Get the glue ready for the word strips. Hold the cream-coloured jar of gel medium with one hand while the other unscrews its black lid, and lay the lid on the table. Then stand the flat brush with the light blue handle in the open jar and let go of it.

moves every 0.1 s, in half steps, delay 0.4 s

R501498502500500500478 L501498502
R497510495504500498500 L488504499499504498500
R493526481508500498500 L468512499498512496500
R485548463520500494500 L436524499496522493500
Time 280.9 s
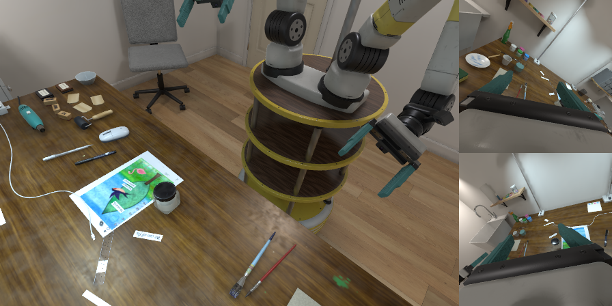C544 R478556432477539411409524534110e555489542 L572602346426528438433460562110e622501420

R481570447531500491500 L407534503494534489500
R480574445536502490500 L402536506494536488500
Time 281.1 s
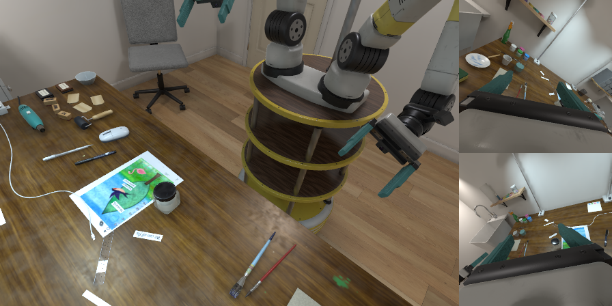C544 R478556432477539411409524534110e555489542 L572602346426528439433461563110e622501420

R485562454534502491500 L418532507494530489500
R488554464532500492500 L429526510495528494500
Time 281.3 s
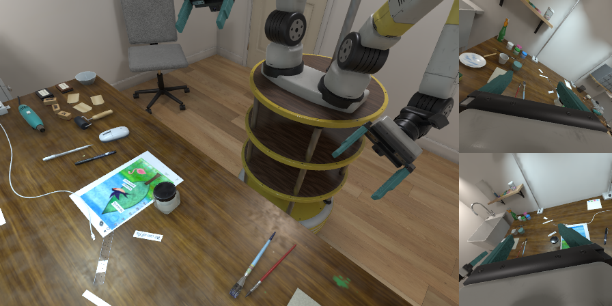C544 R477560429478544413409524535110e552489540 L567604346423529443436462567110e621502418

R486554464534500491500 L430528509495528494500
R484560461537502490500 L423530508493528495500
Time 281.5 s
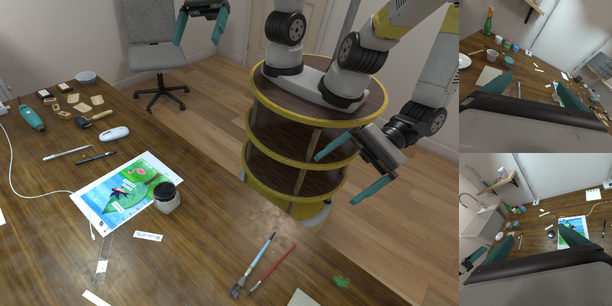C544 R474569422480556419410523538110e544488534 L556609346417532454445467576110e618505412

R483566459542502489500e442524402 L419532509493530495500
R480572458545502490500e451532376 L414538509493534495500
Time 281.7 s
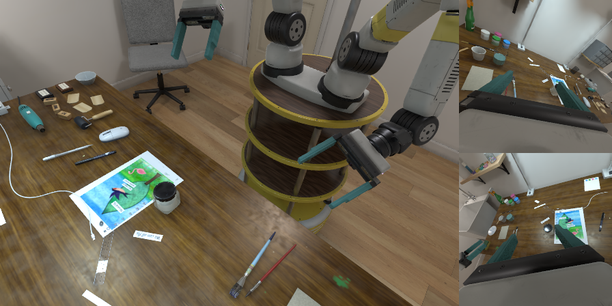C544 R473576417482566427411521541088e537488527 L547612347414534462452470583110e615508408

R479582450551502489500e461550342 L400544512491540496500
R476592445554504487500e473574311 L388552514490544498500
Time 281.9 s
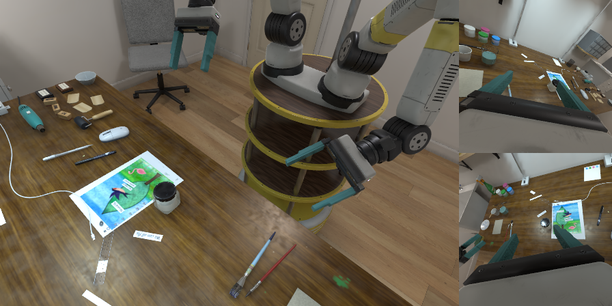C544 R471582412485576437412519543088e530490521 L539616348411535471461473588110e612511404

R477594440551502489500e487598306 L384556515489546501500
R479594439543502491500e486618327 L388558518488546502500
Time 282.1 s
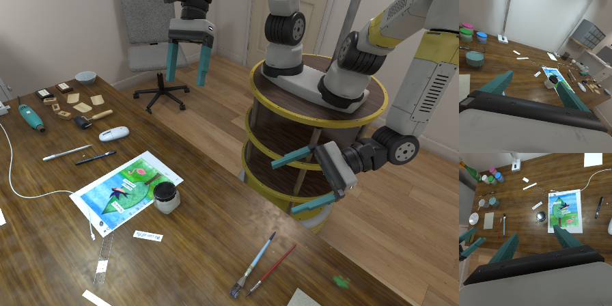C544 R469590407488586450413515546088e523492511 L529620349409536481472477593110e607515399

R477594440530502493500e488628351 L391560521488546504500
R477594440518502495500e485630381 L393562524489546506500
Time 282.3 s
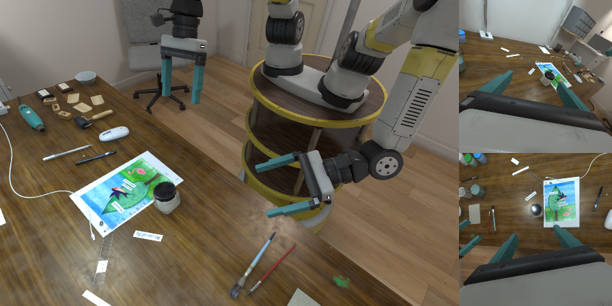C544 R466599401493595469414510550088e518497494 L517625350407537495487480597110e602522394

R478594441508502498500 L400566525490544507500
R478590446 L410568527491542509500
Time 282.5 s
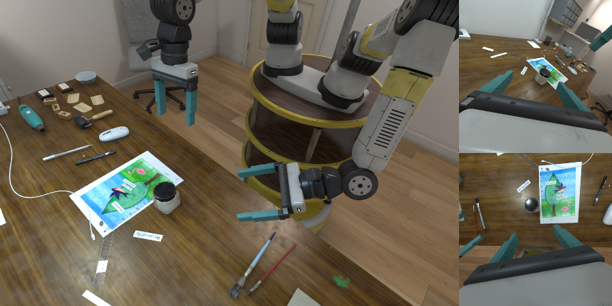C544 R463610394497599487414504551088e517507473 L504632351407536511506484599110e594531388

R483582455 L426564527491536509500
R488570464 L443556525493528508500
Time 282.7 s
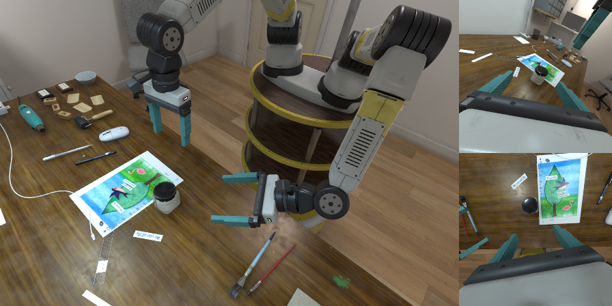C544 R460621387500600498415501553088e515521456 L492639354410535527524489596110e585543383

R491550478 L464540521495520507500
R493532490 L482526514497512506500
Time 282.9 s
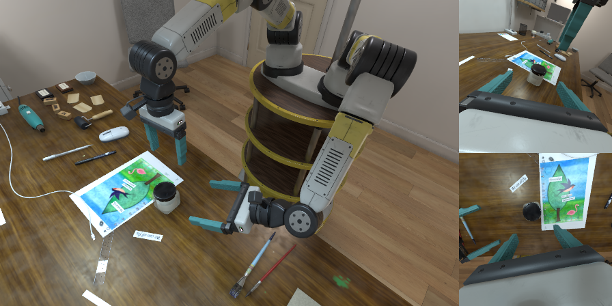C544 R458632380500600501415500553088e513534447 L481647356415534541541493591110e576557381

R498512496 L493508508
L500500504
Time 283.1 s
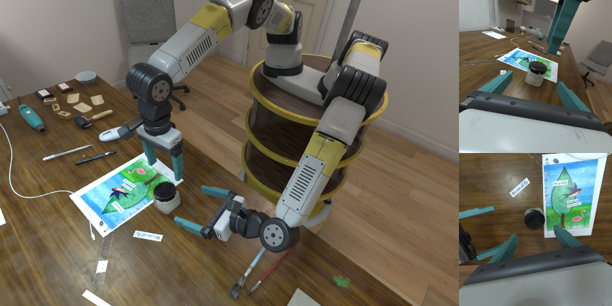C544 R457641375500600501415500553088e510545442 L473654359421532551553497585110e568572380

hold
hold
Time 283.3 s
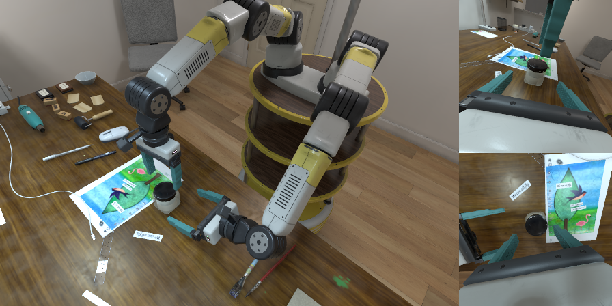C544 R455646373500600500415500553088e508551440 L470659361424531556559499581110e564583381

hold
hold
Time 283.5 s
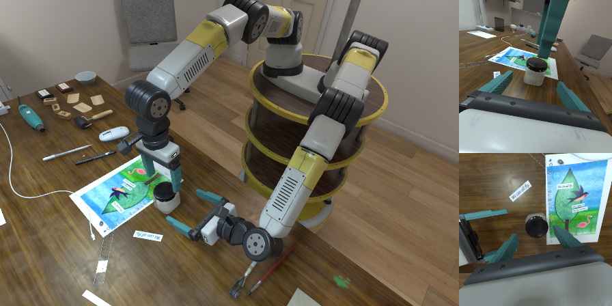C544 R455647372500600500415500553088e508553439 L469660362424531557560500580110e563586382

R500498504 L501496502
R501496506
L502496504
R502498504
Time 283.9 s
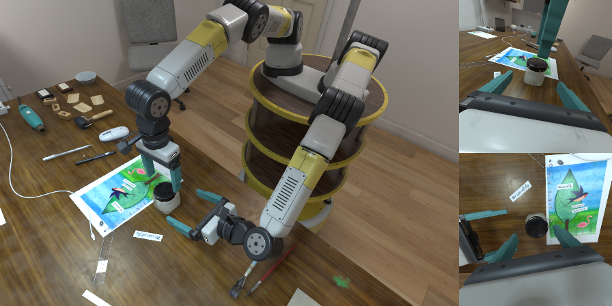C544 R455647372500600500415500553088e508553440 L470660362424531557560500580110e563586382

hold
L500498504
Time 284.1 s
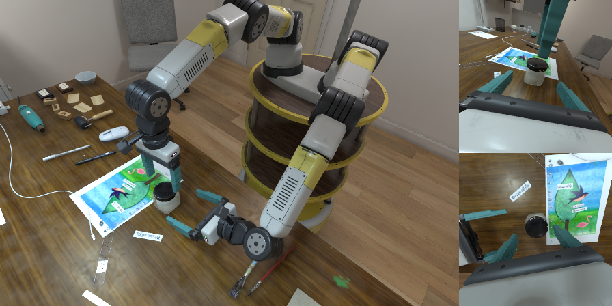C544 R455647373500600500415500553088e508553440 L469659362424531557560500580110e563586382

R502504504 L490506512
R500510504 L477514521
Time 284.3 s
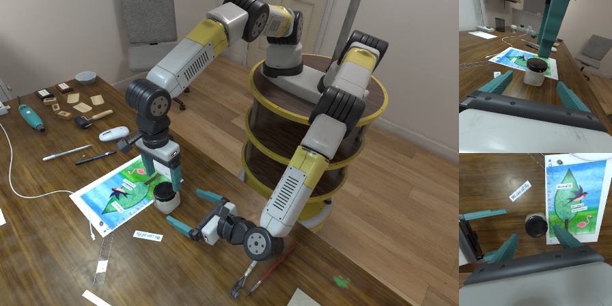C544 R455646373500600500415500553088e508552440 L470659362424531557560500580110e563586382

R498518505 L466522529
R498526505 L455526535500500500482
R498530505 L451528539
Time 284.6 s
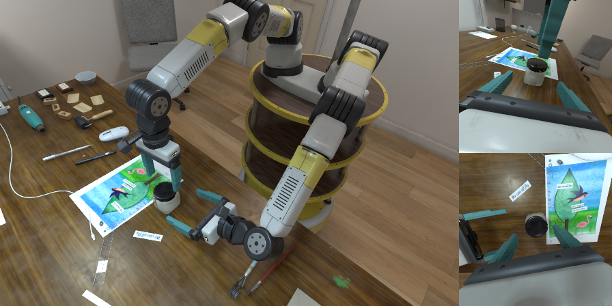C544 R455646373500600500415500553088e508552440 L470659362424531557560500580110e563585382

R497530504 L451524539
R500530504 L454516537
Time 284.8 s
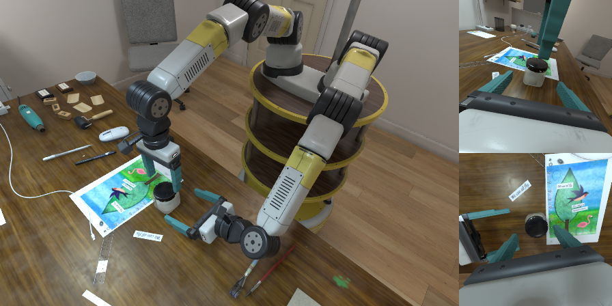C544 R455648373500600500415500553088e508553440 L467661364424531557560500580110e562587382

R502526504500502500490 L459510533500500500476
R501518502 L468506526
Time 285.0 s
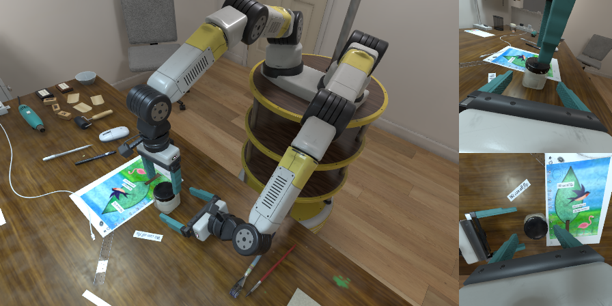C544 R455651373500600500415500553088e507554439 L462664368424531557560500580110e559590384

R501512502500500500460 L481502519500498500460
R502506504500500500460 L492500511500498500460
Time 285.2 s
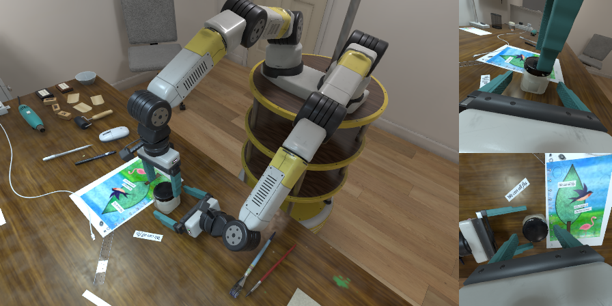C544 R454654373500600500415500553088e507556439 L456667372424531557560500580104e555594386

R501502502498500501490 L497498508498500501490
R503502501498500501490 L499498507498500501490
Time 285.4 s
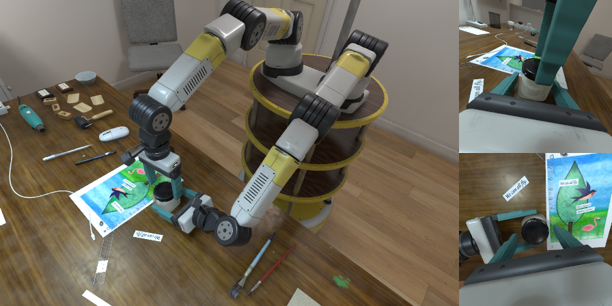C544 R455658373500600500416500554088e507558438 L452669375424531557560500580080e553596389

R503502501500500500490 L499498507500500500490
hold
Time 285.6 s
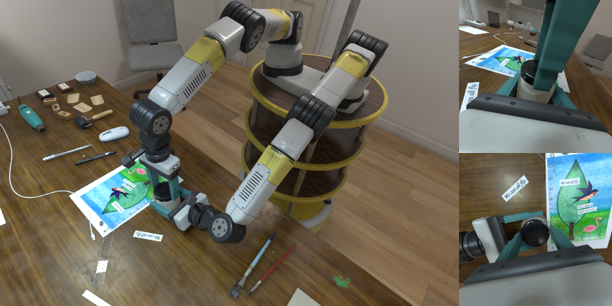C544 R454659373500600500416500554067e506559438 L449669377424531557560500580066e552596390

hold
hold
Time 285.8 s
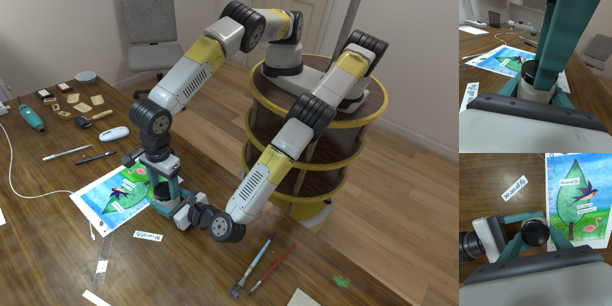C544 R454659374500600500416500554066e506559438 L449669377424531557560500580066e551596390

hold
R504502500498478501500
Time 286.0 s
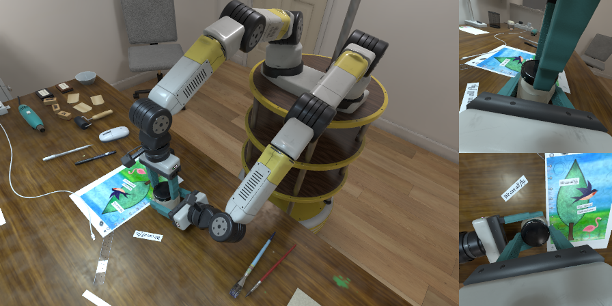C544 R454659374500600500416500554066e506559438 L449669377424531557560500580066e551596390

R504502500498452501500
R504502500500422500500
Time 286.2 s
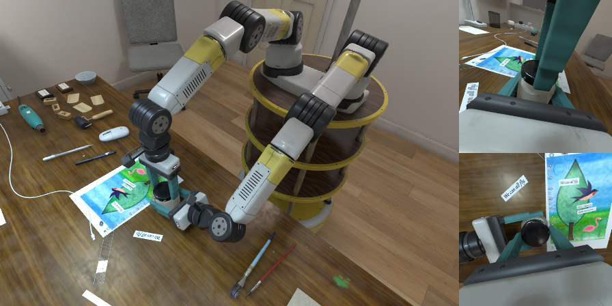C544 R454659374500600500416500554066e506559438 L449669377424531557559500580066e551596390

R505502502500400500500
R505502502500392500500
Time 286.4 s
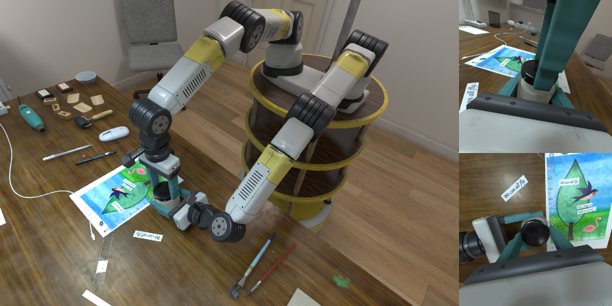C544 R454659374500600500415500552066e506559438 L449669377423531556559500581066e551596390

R505502502499394498500
R504502500499396498500 L499498507
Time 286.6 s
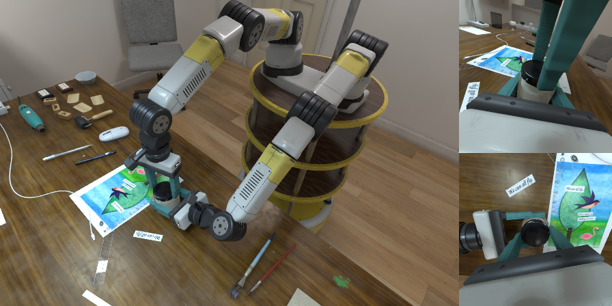C544 R454659374500600500406500533066e506559439 L449669377422531555558500581066e552595389

R505502502500394500500
R507502501500394500500
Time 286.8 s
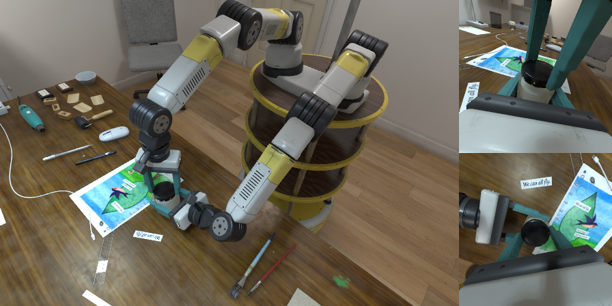C544 R454659374500600500400500494066e504558440 L449669377423530556559500581066e552595389

R507502501499394498500
R507502501499394498500
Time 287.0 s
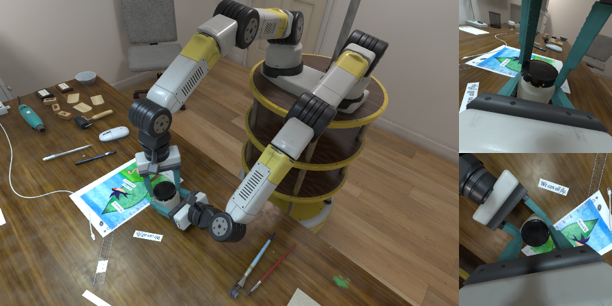C544 R454659374500600500410500455066e502558441 L449669377423531556559500581066e552596389

R507502501499394498500
R507502501501394497500
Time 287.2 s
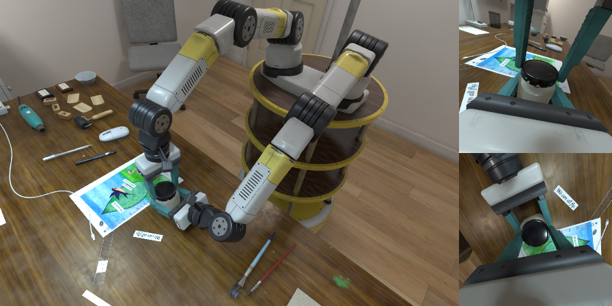C544 R454659374499600501435500424066e501558442 L449669377423530556559500581066e552596389

R508502503501394497500
R508502503499396498500
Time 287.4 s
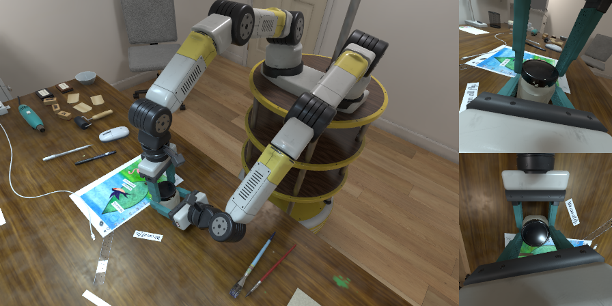C544 R454659374499600500470500405066e499558443 L449669377423531556559500581066e551596389

R506502503502396499500
R506502503502394499500
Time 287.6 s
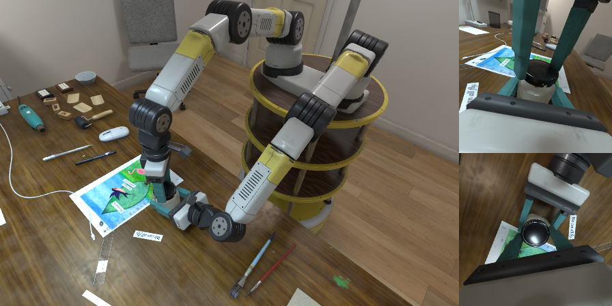C544 R454659373499600500510500401066e498558444 L449669377423531557559500581066e551596389

R506502503502394499500
R506502503502394499500
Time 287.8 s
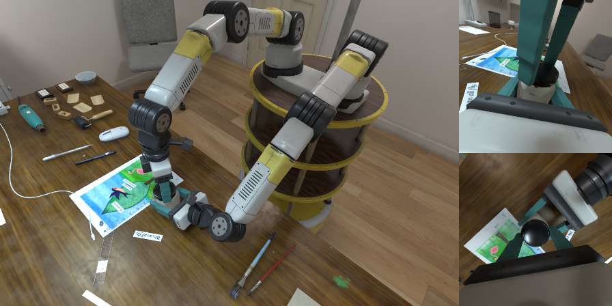C544 R454659373499600500548500412066e496558445 L449669377424531557559500580066e551596389

R506502503502394499500
R505502504500394500500
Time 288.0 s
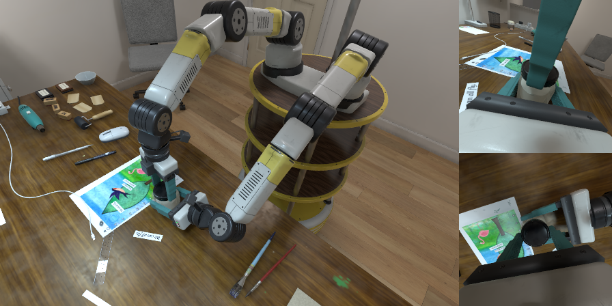C544 R454659373499600500578501438066e495559446 L449669377423531557559500580066e551596390

R505502504500394500500
R504502503502396499500
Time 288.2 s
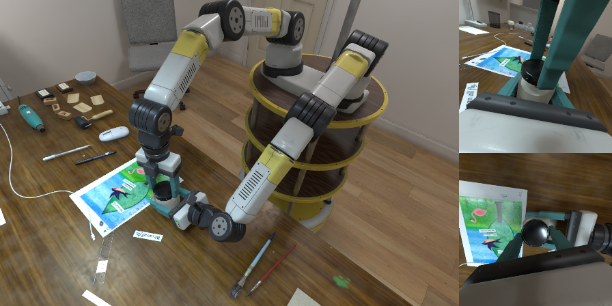C544 R454658373499600500596500474066e493559447 L449669377423531557559500580066e551596389

R504502503500396500500e483526507
R504502503500394500500
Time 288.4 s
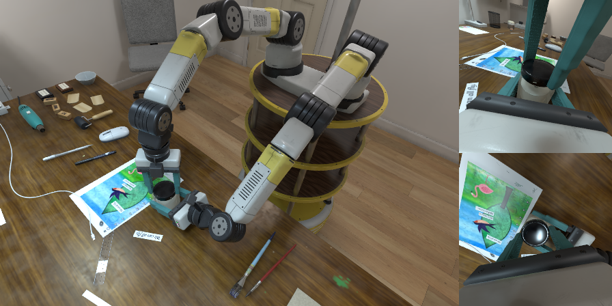C544 R454658373500600500599500514066e492560448 L449669377423531557559500580066e551596389

R504502503500394500500
R504502503500394500500
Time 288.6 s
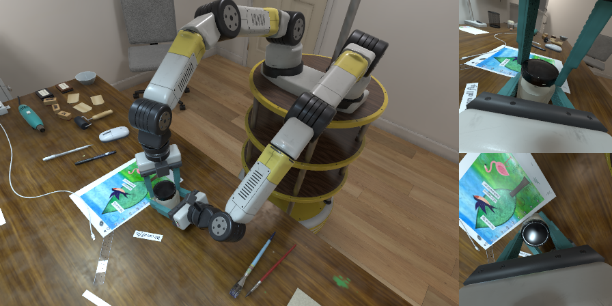C544 R454658373500600500586500551066e490560449 L449669377424531557559500580066e551596390

R504502503500394500500
R503502501500394500500
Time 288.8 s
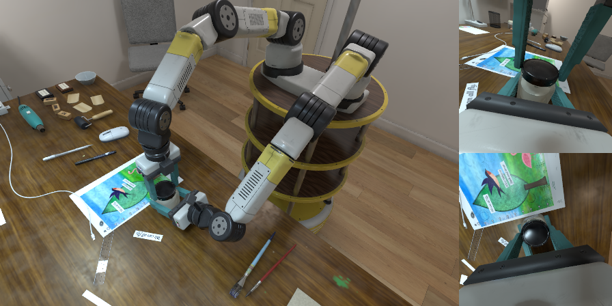C544 R454658373500600500560500580066e488561450 L449669377423531556559500581066e551596390

R503502501500394500500
R504502500500396500500
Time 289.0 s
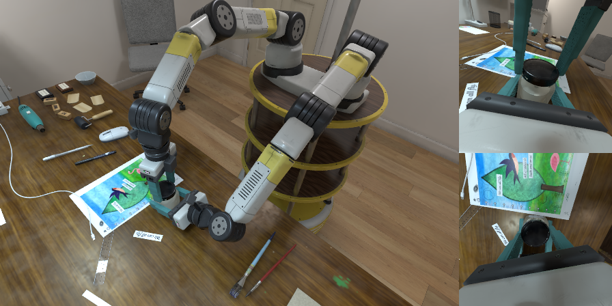C544 R454658374500600500523500597066e487562451 L449669377423531556559500581066e551596390

R504502500500400500500
R504500500500424500500
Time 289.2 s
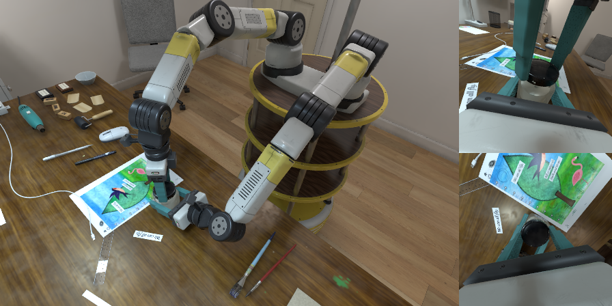C544 R454658374500600500483500599066e486563452 L449669377423531556559500581066e551596390

R504500500500452500500
R504500500499464498500
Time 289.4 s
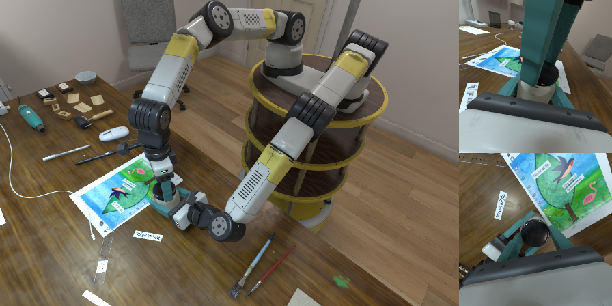C544 R454658374500600500446500584066e485564453 L449669377423531556559499581066e551596390

R505500502499468498500e488528504
R505496502500474500500e480538510
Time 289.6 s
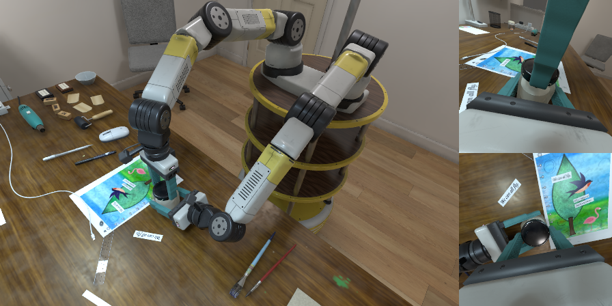C544 R454658374500600500420500561066e484565453 L449669377423530556559499581066e551596390

R504490500e488528506
R504490500497496499500
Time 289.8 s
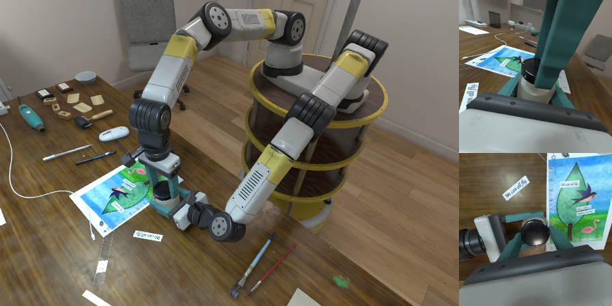C544 R454658374500600500412500548066e484565454 L449669377423531557559500581066e551596390

R504492500
hold
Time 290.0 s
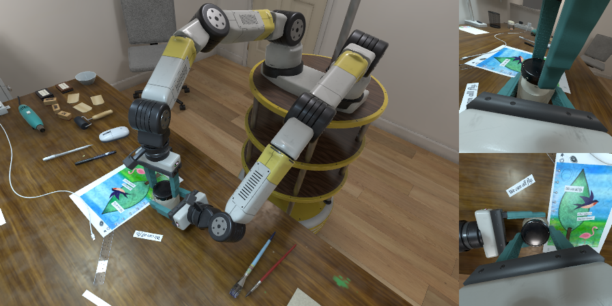C544 R454658374500600501407500537066e482567455 L449669377424531557559500580066e551596390

hold
R507474510500506500500 L502498504498500501524
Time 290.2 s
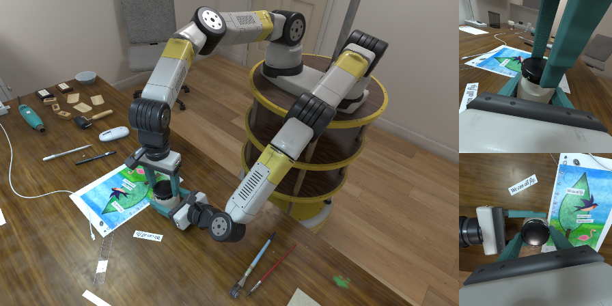C544 R454657374500600501406500534066e480569456 L449669377423531557559500580066e551596390

R511452526500514500500
R522450556499520498500 L502498504499500498500
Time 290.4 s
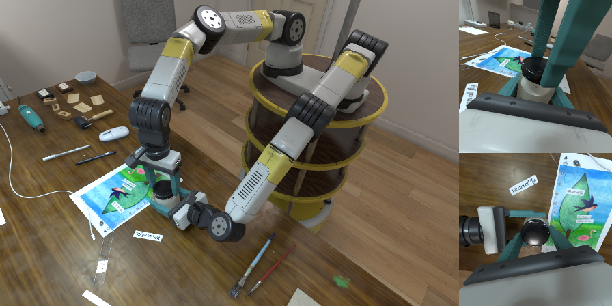C544 R454657374500600500406500534066e480569457 L449669377423530557559500580066e551596390

R529464582499522498500
R533486598502524499500 L501498502
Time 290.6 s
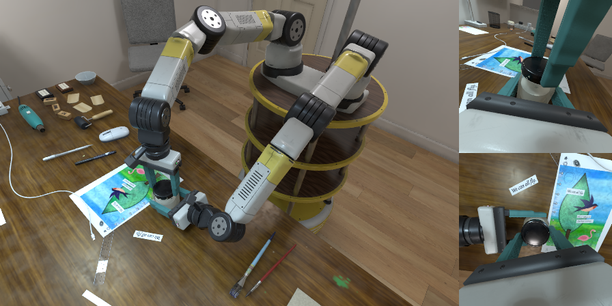C544 R454657374500600500406500535066e480569457 L449669377424530557560500580066e551596390

R535508601502526499500 L504498500
R533532593501526497500 L516490492
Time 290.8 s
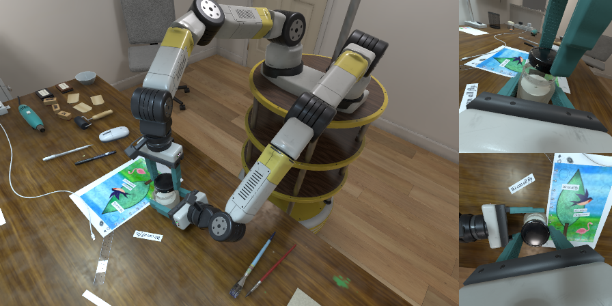C544 R456651377500600500409500541066e479564460 L449669377423531557560500580074e551596389

R531550585501526497500 L531482482
R525566570502526499500e484504526 L553472468501496493500e520458483
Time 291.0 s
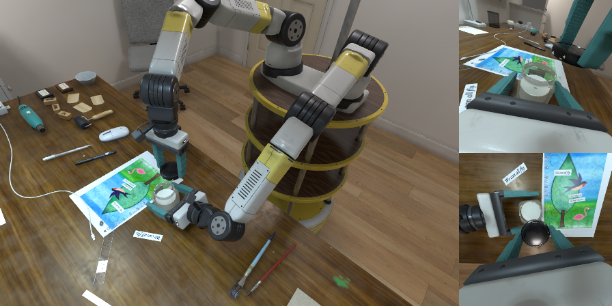C544 R459648387499600499413500549066e475554469 L449669378424531557560500580090e551596390

R520574555500524500500 L569464455502490486500e527424479
R513570538500518500500 L578462450503480471500
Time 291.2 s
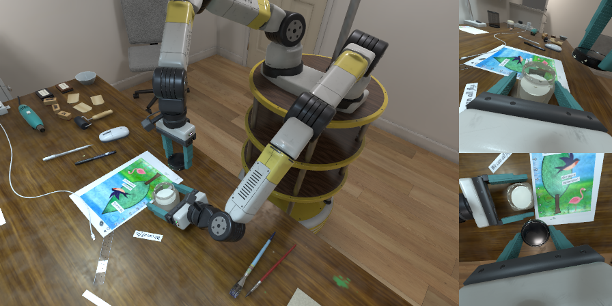C544 R463650398499600499418500557066e473547477 L449669377424531557560500580090e551596390

R508556520500514500500 L584466449505468457460
R506536508500508500500 L590468448504458448460
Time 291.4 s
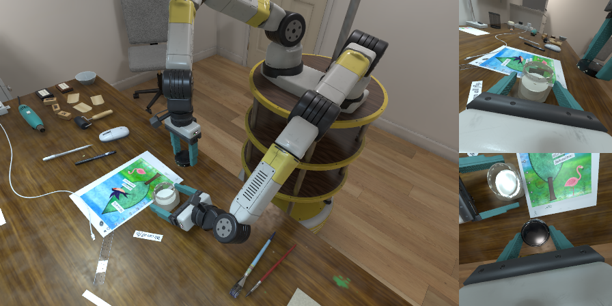C544 R467656407500600500424500565066e472544483 L453667375424531557559499580090e553594388

R502520504500502500517 L593472449504450444460
R501510502 L594476451504440444500
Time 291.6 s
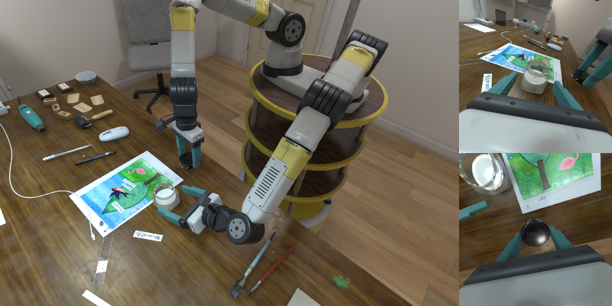C544 R468665412500600500430500572066e470545485 L461663369423537552554494584090e556584385

R501504502 L598482451501432445460
R501500502 L603488451499428451471
